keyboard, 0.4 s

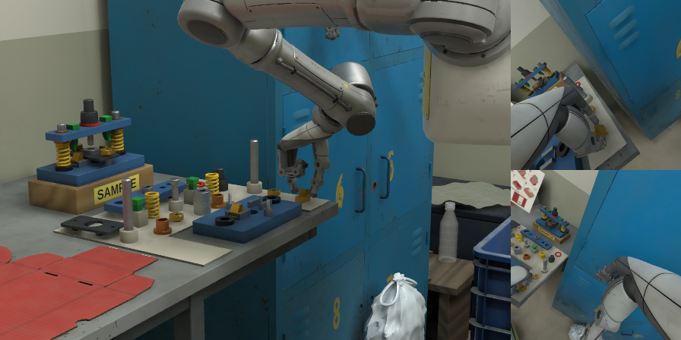R 209 153 1771, 7 99 -14, -84 14 52, 104, tips 9 -10 133, 25 112 135, 7 113 135, -11 113 131. L 90 439 1585, 0 100 0, 79 0 -61, 13, tips 15 -30 134, 16 -72 135, 7 -46 80, -11 -43 71. Camera 466, 0 25 97, 100 1 0

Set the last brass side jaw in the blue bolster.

L> x7 thumb 1 -5 0 index 1 5 0
